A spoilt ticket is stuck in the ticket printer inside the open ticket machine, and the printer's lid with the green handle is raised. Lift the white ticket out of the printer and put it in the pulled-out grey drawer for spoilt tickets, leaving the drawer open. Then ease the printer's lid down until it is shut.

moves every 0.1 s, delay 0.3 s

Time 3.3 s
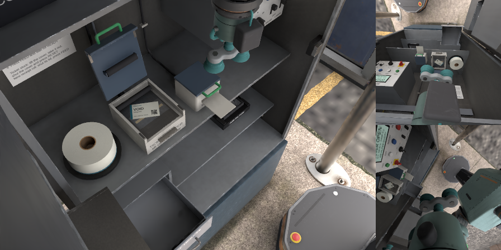C556 R600587418498600498600502502040e671557430 L515596348497600502413499450040e583554328

hold
L496506499499503500500
L491516498499507501500
L484527496498511503500
L477535494497515504500
L473541496497517505500
L472546501497517506500
L473547509496515509500
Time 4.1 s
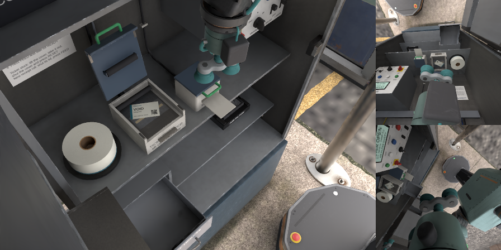C556 R600587418498600498600502502040e671557430 L510604348495600500408495461040e579555322

L475546517496513512500
L481546523498512515500e477518487
L489548525499512516500e479518485
L493548527501510513500
L494546531503508509500
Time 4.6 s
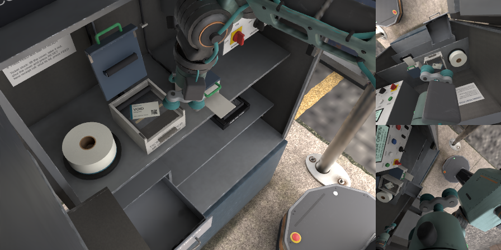C556 R600587418498600498600502502040e671557430 L496628351480598496403479488040e567563313

L489542535503506506500
L483539538502504504500
L479538539502503502500
L478537539503503500500e480520537
L477536538505504499500
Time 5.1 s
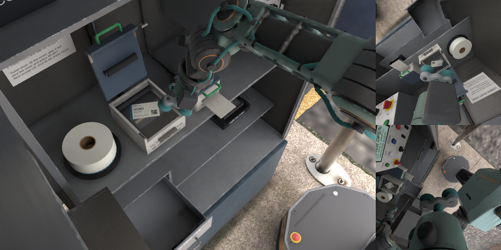C556 R600587417498600498600502502040e671557430 L490652367463593502407463501040e555572313

L477535538508504498500
L478533537510504497500
R500500500 L480531535510503496500
L483526530509503496500
L487520523507503497500
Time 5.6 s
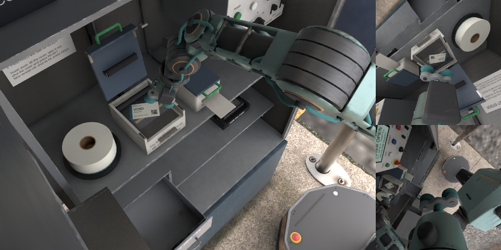C556 R600587418498600498600502502040e671557430 L479670387465593512407464503040e544584330

L493512514505502499500
hold
L500500501501500500500
hold
hold
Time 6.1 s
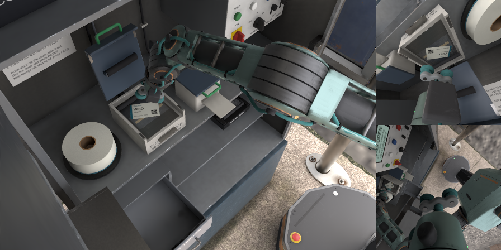C556 R600587418498600498600502502040e671557430 L472681399470592525405469503040e537597338

L497507502500501498500
L493517504501501496500
L489527506501502494500
L486534507501503493500
L488534507501502494500
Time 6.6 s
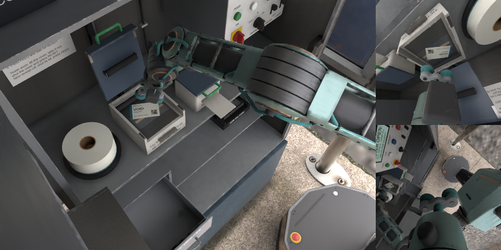C556 R600587418498600498600502502040e671557430 L470684400473593526404471504040e535600339

L493529506501501497500
L497521504
L499514503
L499510503
L499510502
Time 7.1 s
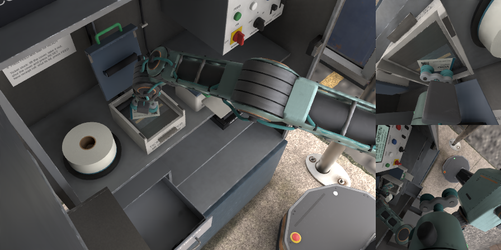C556 R600587418498600498600502502040e671557430 L465699403482594527402479506040e532615347

L499507501
hold
L500502499500500500460
L500502499
hold
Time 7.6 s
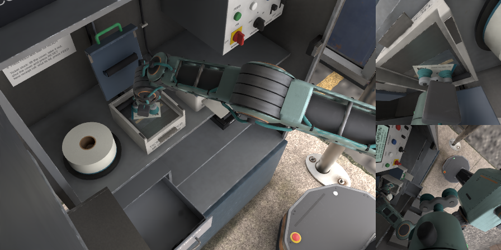C556 R600587418498600498600502502040e671557430 L465703404481594528402479506040e532618348

hold
hold
hold
hold
hold
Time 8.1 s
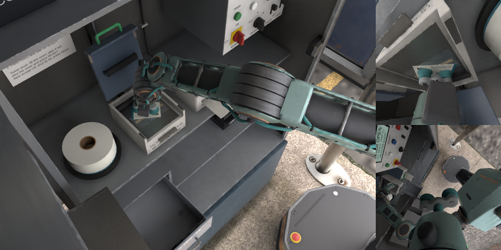C556 R600587418498600498600502502040e671557430 L465703404481594528402479506000e532618348

L500492499501500500500
L501481498502500501500
L504468494503500502500
L509461488502501502500
L516459480501502502500
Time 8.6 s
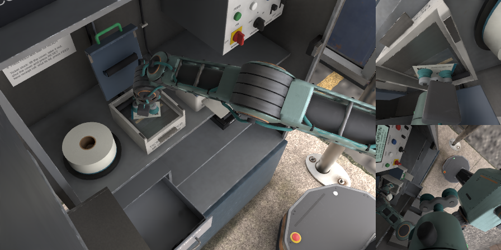C556 R600587418498600498600502502040e671557430 L465699404481594529403478506000e532615347

L521463472501503503500
L524478464501503503500
L525496458500503502500
L525510455499502501500
L525516454499502501500
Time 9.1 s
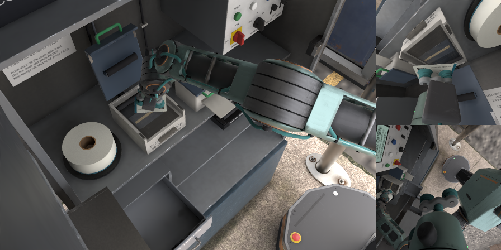C556 R600587418498600498600502502040e671557430 L472682395477592532404473509000e534601333

L525518454500502502500
L525518455500502502500
L525517455500502501500e511507453
L524519456500502501500e512511455
L519527462500502502500e508518462
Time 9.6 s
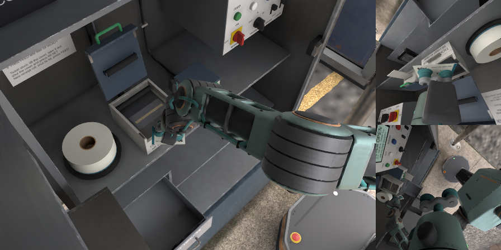C556 R600587418498600498600502502040e671557430 L485688371475591532405470512000e538597306

L512536469e502524473
L503545478499502501500e495528487
L496550486
L492553490500501501500
L492552490500501502500
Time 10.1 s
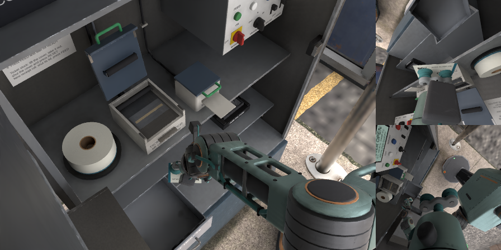C556 R600587417498600498600502502040e671557430 L494705350474591533407467516000e542608284

L493552489500502502500
L492551490500502501500
L489551494500502501500
L485550499499503500500
L481548507498505499500
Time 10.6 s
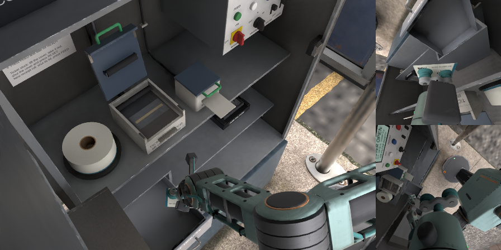C556 R600587418498600498600502502040e671557430 L491730346473591533408466518000e536621287

L478546513498506498500
L477546517498506498500
L479547517498505498500
L485549514499504499500
L490550509
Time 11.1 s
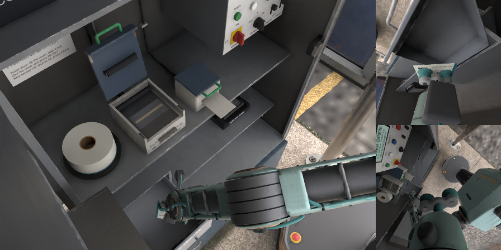C556 R600587418498600498600502502040e671557430 L482755347478592532409469527000e528637307

L495548506500501500500
L498542505
L499533504
L499523503501500501530
L500512502
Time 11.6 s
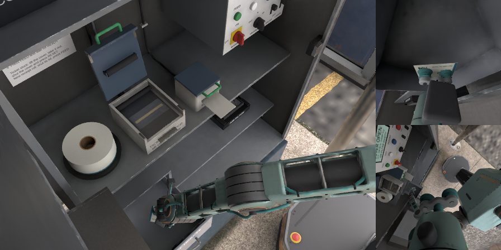C556 R600587418498600498600502502040e671557430 L475783352482594530409472532000e533671325

hold
hold
hold
hold
hold
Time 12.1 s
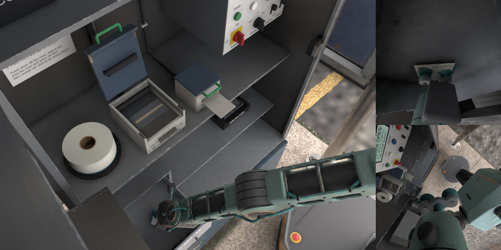C556 R600587418498600498600502502040e671557430 L475789353482593531410472532000e538682327

hold
hold
hold
hold
hold
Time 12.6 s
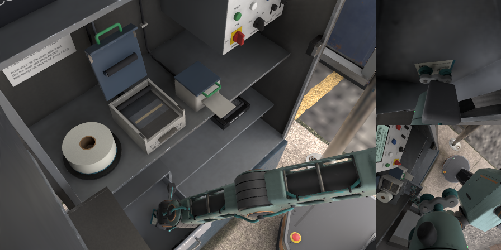C556 R600587418498600498600502502040e671557430 L475789353481593531410471532040e538681327

L501486500
L502471498500500501500
L503456496
L505450495500500501500
L507445496500500502500
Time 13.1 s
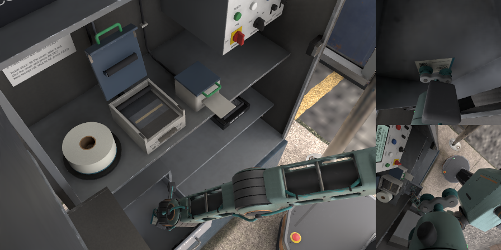C556 R600587418498600498600502502040e671557430 L475785353481593531410471532040e536678327

L509444496500501504500
L511444496501501505500
L514445496501501506500
L516446496501502507500
L516446496501502508500
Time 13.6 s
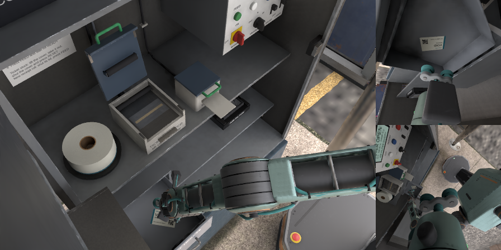C556 R600587418498600498600502502040e671557430 L479756350475591532412465532040e527640312

L514446497501502508500
L512445499501502508500
L507445500501502508500e520469467
L503444500501502508500e519467477
L500443500501501508500e519462486
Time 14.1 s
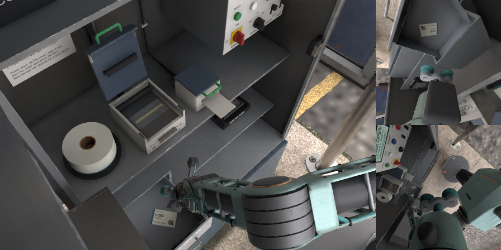C556 R600587418498600498600502502040e671557430 L486730348464587534418453533040e532623295

L499443500501501508500e519449502
L498443501501501509500e519440519
L496444505501501509500e520439531
L491450517501501509500e516449540
L486456529501502509500e511465537
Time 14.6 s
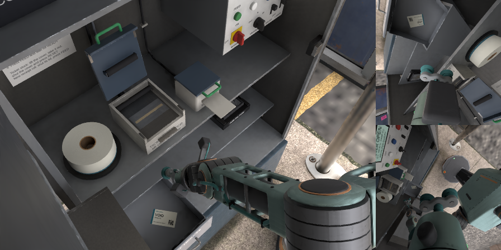C556 R600587417498600498600502502040e671557430 L488701348453580537427441534040e543604285

L483462537501502509500
L481467540501501508500
L480468542501501508500
L481468542501501508500
L482468543501502509500
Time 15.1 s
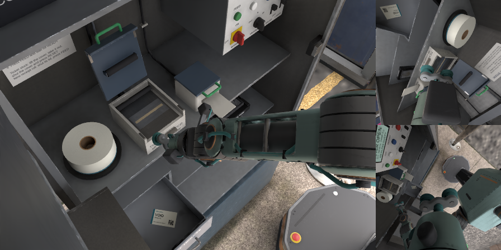C556 R600587418498600498600502502040e671557430 L481676363441570540439429535040e550580305

L482468543501502509500
L481468542502502509500
L480468542502501509500
L481468542501501509500
L482469542501501508500
